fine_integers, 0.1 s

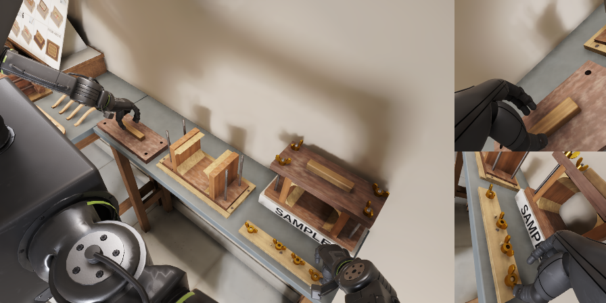R 429 -378 58, 0 0 -100, 71 70 0, 21, tips 13 16 104, 13 63 105, 5 37 63, -8 34 56, -17 33 50. L 406 362 66, 0 0 -100, -100 -7 -1, 36, tips 13 -15 104, 20 -63 105, 5 -64 105, -8 -34 56, -17 -33 50. Base. Camera 66 -385 761, 51 44 -74, 68 -73 3
42871,-37806,5814,-12178,-28949,11,2108,1282,1598,10449,1313,6262,10532,511,3670,6253,-825,3373,5592,-1740,3289,5029,40576,36189,6552,-22916,21424,-39,3599,1276,-1489,10438,1956,-6316,10526,518,-6378,10525,-802,-3422,5561,-1722,-3306,5027,0,0,0

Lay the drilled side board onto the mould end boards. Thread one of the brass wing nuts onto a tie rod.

42937,-37721,4853,-12301,-28887,15,2122,1294,1612,10450,1308,6275,10534,577,3679,6222,-833,3358,5632,-1795,3291,5017,40679,36080,5702,-22919,21423,-38,3554,1291,-1481,10436,1956,-6244,10524,514,-6331,10518,-806,-3430,5518,-1783,-3306,5038,2,6,1
